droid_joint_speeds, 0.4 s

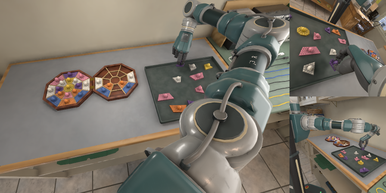R joints 73 87 -84 64 120 -106 -135, 324 -562 875, 0 0 -100, -38 92 0, 8, tips 15 35 124, 24 59 126, 6 57 125, -10 42 56, -22 42 51. Torso joints 636. Base. Head -46 57. Camera 100 -57 1344, 37 -39 -84, -72 -69 0

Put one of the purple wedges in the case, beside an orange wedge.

[-0.04, 0.15, 0.04, 0.34, 0.29, 0.48, 0.76, 1.00, 0.000, 0.000, 0.000, 0.000, 0.000, 0.000, 0.000, 0.000, 0.000, 0.000, 0.000, 0.000, 0.000, 0.000, 0.000, 0.000, 0.000, 0.000, 0.000, 0.00, 0.00]
